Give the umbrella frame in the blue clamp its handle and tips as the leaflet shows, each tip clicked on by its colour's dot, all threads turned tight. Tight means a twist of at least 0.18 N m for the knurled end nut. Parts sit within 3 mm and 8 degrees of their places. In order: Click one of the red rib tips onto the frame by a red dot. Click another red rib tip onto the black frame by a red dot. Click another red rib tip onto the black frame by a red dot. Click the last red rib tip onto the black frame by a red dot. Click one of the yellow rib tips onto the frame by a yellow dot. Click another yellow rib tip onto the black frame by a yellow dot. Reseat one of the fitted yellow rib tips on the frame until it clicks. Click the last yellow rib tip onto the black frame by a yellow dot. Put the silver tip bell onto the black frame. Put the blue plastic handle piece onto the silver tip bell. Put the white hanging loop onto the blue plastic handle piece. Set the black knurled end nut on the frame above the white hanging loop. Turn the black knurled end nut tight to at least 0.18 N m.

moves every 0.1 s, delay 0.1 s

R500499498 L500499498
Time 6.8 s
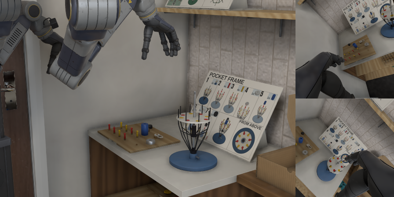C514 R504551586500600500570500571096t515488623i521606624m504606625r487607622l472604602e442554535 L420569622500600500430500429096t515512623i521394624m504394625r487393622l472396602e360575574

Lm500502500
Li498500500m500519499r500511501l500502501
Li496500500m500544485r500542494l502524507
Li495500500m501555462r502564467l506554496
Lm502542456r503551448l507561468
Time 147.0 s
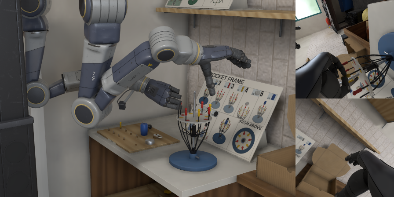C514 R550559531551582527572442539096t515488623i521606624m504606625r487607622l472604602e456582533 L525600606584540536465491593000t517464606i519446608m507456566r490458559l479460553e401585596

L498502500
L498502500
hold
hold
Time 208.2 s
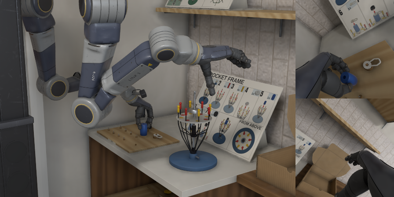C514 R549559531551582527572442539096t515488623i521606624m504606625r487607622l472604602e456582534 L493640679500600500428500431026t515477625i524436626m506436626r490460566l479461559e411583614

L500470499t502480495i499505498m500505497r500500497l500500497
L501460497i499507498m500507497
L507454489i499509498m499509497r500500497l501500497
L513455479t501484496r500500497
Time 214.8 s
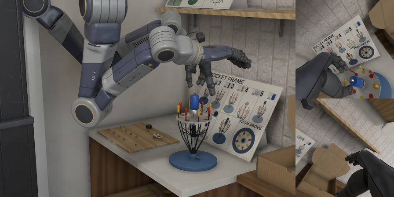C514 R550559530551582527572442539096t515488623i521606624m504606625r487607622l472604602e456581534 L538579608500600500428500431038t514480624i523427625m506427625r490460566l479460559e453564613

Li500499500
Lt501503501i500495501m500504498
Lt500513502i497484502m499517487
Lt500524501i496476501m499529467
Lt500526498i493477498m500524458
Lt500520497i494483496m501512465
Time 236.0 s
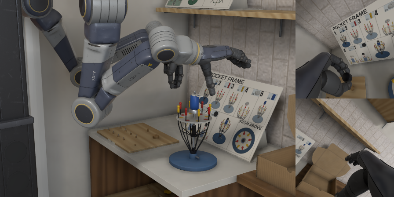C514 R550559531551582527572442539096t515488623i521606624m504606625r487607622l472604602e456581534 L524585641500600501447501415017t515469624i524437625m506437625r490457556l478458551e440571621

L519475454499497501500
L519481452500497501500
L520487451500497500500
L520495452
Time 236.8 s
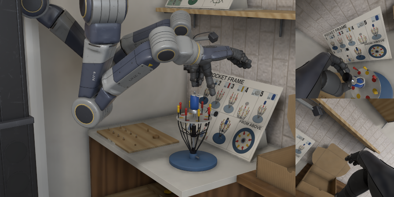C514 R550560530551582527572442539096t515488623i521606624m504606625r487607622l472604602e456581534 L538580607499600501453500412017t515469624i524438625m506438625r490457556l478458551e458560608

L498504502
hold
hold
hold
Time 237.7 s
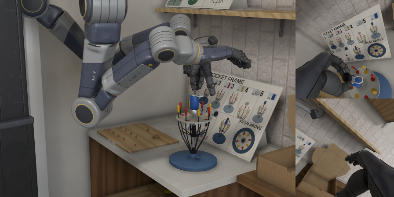C514 R550559530551582527572442539096t515488623i521606624m504606625r487607622l472604602e456581534 L538582608499600500453500412017t515470624i524438625m506438625r490457556l478458551e457561608

hold
L499501500
L499503500
L499504500
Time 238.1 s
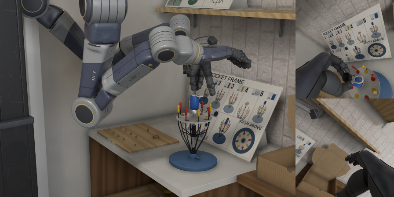C514 R550559530551582527572442539096t515488623i521606624m504606625r487607622l472604602e456581534 L538582608499600501453500412017t515470624i524438625m506438625r490457556l478458551e457561608

L498504500
L498504500
L499504500
hold
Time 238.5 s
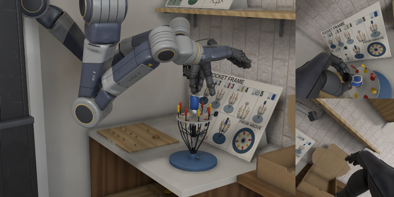C514 R550559530551582527572442539096t515488623i521606624m504606625r487607622l472604602e456581534 L538584608499600501453500412017t515470624i524438625m506438625r490457556l478458551e456562608

Lt501484495m500506498
hold
hold
L499500500499520500500t502475491i498512496m500510496r500500501
L499500500499540500500t504468486i497516494m500514494e477516523
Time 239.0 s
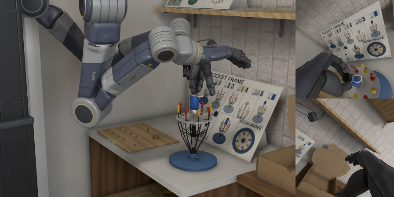C514 R550560530551582527572442539096t515488623i521606624m504606625r487607622l472604602e456581534 L538585608499600500443500418016t514470624i524439625m506438625r490457556l478458551e454564609

L499500500500549499500t504467486
L499500500500549500500t504466485i497516493m500515493
L499500500499549500500r500500499
L499500500499549500500
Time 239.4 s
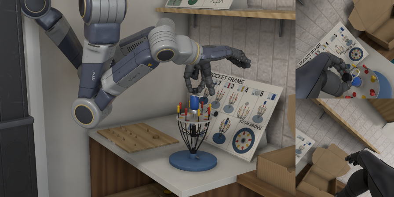C514 R549559531551582527572442539096t515488623i521606624m504606625r487607622l472604602e456582533 L538585608499600500403499476016t514470624i524440624m506438625r490457556l478458551e445569619

L499499500500549500500
L499499500500549500500
L499499501499549500500
L500499501499549500500
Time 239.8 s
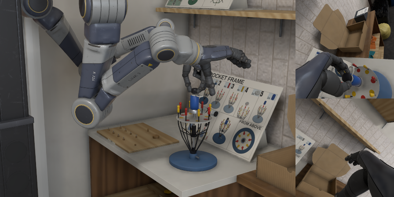C514 R550559531551582527572442539096t515488623i521606624m504606625r487607622l472604602e456582533 L538585608499600501412499547016t514469624i524439624m506438625r490457556l478458551e446564627

L500499500500549500500
L500499500500548500500t503474490i497512496m499512495
L500499500500546500500t501491498i499504499m500504499
L500499500500543500500t499501500i500499500m500499500
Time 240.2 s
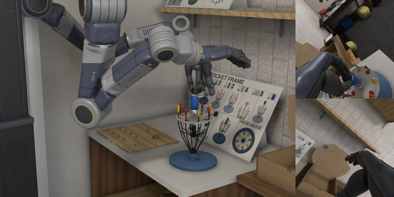C514 R549559531551582527572442539096t515488623i521606624m504606625r487607622l472604602e456582533 L538585608500600500464500593016t516470624i524438625m506438625r490457556l478458551e458550629

L499499500500517500500t498502500i500499500m500497500
L499499499500482500500t498503500i500498500m500496500
L498499500501460501500t499503499i500497499m500495500
L497499501500451501500t500504500i500494500r500502504l500502504
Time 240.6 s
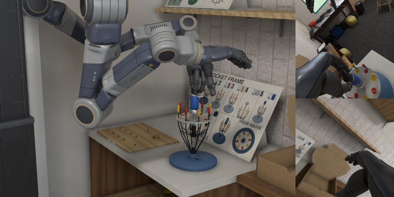C514 R550560531551582527572443539096t515488623i521606624m504606625r487607622l472604602e456582533 L538585608500600501453499588024t515474624i524435625m506434625r490457556l478458551e456553629

L497499500500447500500t500503500i499496500m500497500r500501504l500501503
L498499498500445500500i499497501r500502507l501502506
L500499498500444500500l500500503
L500499498500444500500t500499500r500500504l500500503
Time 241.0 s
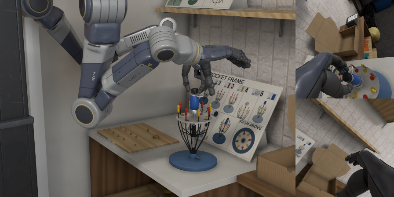C514 R549559530551582527572442539096t515488623i521606624m504606625r487607622l472604602e456582533 L538585608499600500404499527030t515476624i524431625m506431625r490460562l478460556e444566625

L500500499501445500500r500500502l500500502e501506483
L499500499501445500500r500500502
L499499499501444500500r500500502
L499499499501444500500l501500501
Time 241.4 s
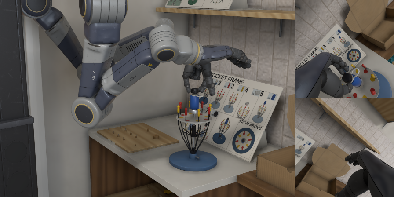C514 R550559531551582527572442539096t515488623i521606624m504606625r487607622l472604602e456581534 L538585608500600500415500447029t515475624i524431626m506431625r490460565l478460558e447567616

L500499500501444501500t500495500i500505500m500504501r500500501l501501501
L499499500500444501500
L498499499500451501500t500495500i500506500m500504500
L498499498501472500500t501498499i500501499m500501499
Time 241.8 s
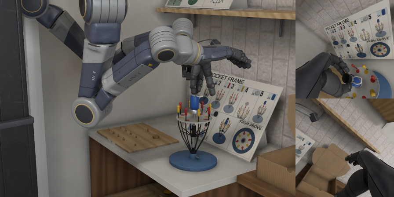C514 R550560530551582527572442539096t515488623i521606624m504606625r487607622l472604602e456581534 L538585608500600500478500402022t514473625i524436626m506435626r490460566l479461559e460558605

L498499499501491500500t502489497i499504498m500504498r500500498l500500499
Lt503479493i499509497m500509496r500500497l500500498
Lt504469488i498515495m499515494l501500497
L499498501500507500500t503469487i498515495m499514494r500500497
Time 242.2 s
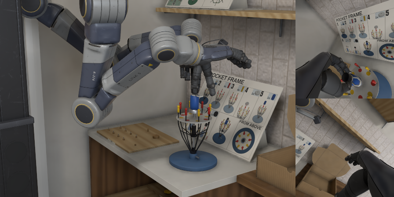C514 R550559530551582527572442539096t515488623i521606624m504606625r487607622l472604602e456581534 L538585608500600500486500401017t515469624i524438625m506437624r490460564l479461557e462556603

L499499501500528500500t503468487i498516495m499515494r500500497l501499497e485515519
L499499501500547500500t502470487i498515495
L498498501499555500500t502471488i498513495m500513494r500500497l500500498
L498499501500556500500t502474490i498510496m501511495l500500498
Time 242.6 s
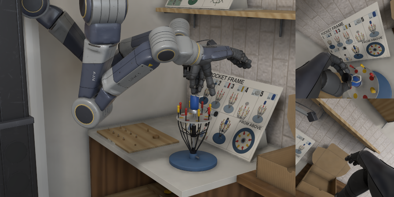C514 R549559530551582527572442539096t515488623i521606624m504606625r487607622l472604602e456582534 L538585608499600500427499432016t515469624i524439625m505438625r491460560l479460554e452565612

L499499501500556500500t501479492i498508497m501509496r500500497l500500498
L499498501500556500500t501482494i498507498m500507497l500499498
L499498501499557499500t500484495i499506499m500507498r499499498
L499498501499557499500i499505498m500506497l500499499
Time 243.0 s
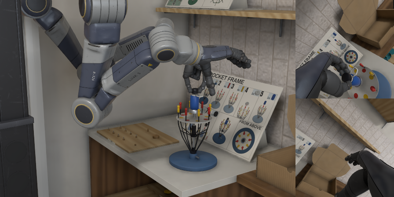C514 R550559530551582527572442539096t515488623i521606624m504606625r487607622l472604602e456582534 L538585608498600500400498498017t515470624i523438625m506437625r490460558l479460552e444568622

L500498501499556499500t500485495i499506498l500499499
L500499501499556499500t500485496m499506498r500499499
L500498501499556499500t500483494i499507498m499507497l500499499
L500498501499555499500t500487496i499505498m500505498
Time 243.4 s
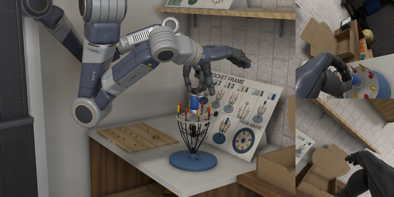C514 R549559531551582527572442539096t515488623i521606624m504606625r487607622l472604602e456582534 L537585608498600501431498572017t515470624i524438625m506437625r490458557l478459551e450559629

L501498500499550499500t500497499i500501499m501501499l500500501
L501498500499545499500t500502500i500499500m501499500r500501501l500501501
L500498499499521499500t499503500i500498500m500498500
L499498499499487499500t499504500i500498500m500496500
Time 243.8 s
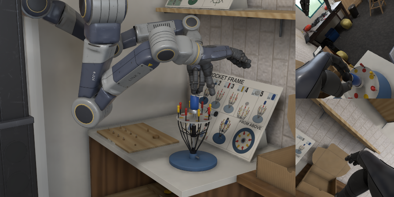C514 R550560530551582527572443539096t515488623i521606624m504606625r487607622l472604602e456581534 L538585608499600501481499598022t516472624i524435625m507436624r490459557l478459552e462545628

L498499500500464500500i500497500e471533509
L497498500500453500500t500502500i500498500
L497499500500447500500i500498500r500500502l501500502
L498499499500445500500i500498500m500499500r500500504l500500503
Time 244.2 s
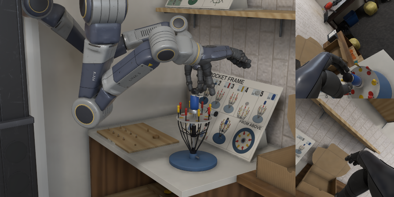C514 R549559531551582527572442539096t515488623i521606624m504606625r487607622l472604602e456582533 L538585608499600501419499558028t515475624i524433625m507432624r490459558l478459553e449560630

L500499498500445499500r500501504l500501503
L500499498500445499500m500499501r500500506l501503503
L499499498500444500500l501502503
L499499499500444501500l501501503
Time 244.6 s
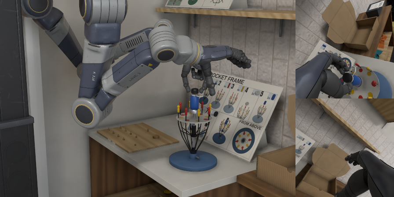C514 R550559530551582527572443539096t515488623i521606624m504606625r487607622l472604602e456582533 L538585608500600500400500490029t515475624i524431625m507431625r490460564l479462556e444568623

L500499499501445500500r500500502
L500499500501444500500
L499500500501444501500t500497501i500503501m499505500l500499502
L499499499500444501500t500496501
